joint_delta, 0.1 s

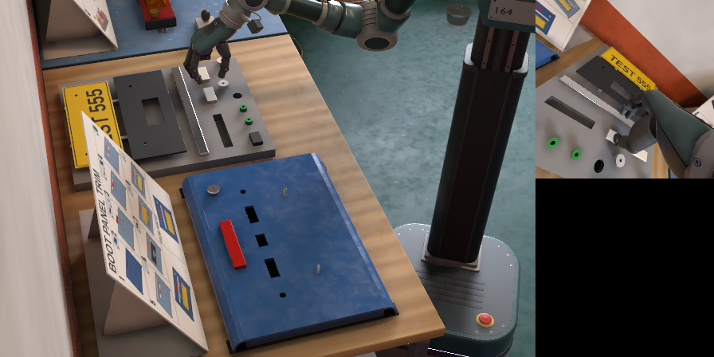R joints -26 17 79 107 35 -78 -5, 115 -639 114, 1 1 -100, 52 -85 0, 37, tips 15 20 124, 23 73 125, 6 73 126, -10 41 66, -21 39 60. Torso joints 760. Base. Camera 1623 -111 1271, -71 -18 -68, -26 97 1

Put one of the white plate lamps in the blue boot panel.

R490482515454516553456501t500500500i500500500m500500500r500500499l500500500 B500500500
